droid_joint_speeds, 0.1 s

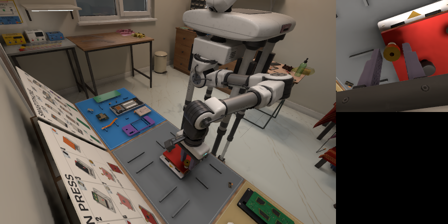R joints -89 107 88 109 74 86 -14, 629 259 62, -1 0 -100, -8 -100 0, 33. Torso joints 495. Base. Camera 940 442 556, -57 -55 -61, -73 68 7

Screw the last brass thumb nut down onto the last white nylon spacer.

[-0.01, 0.16, 0.10, -0.03, -0.15, -0.14, -1.97, 0.70, -0.005, 0.000, 0.000, 0.00]
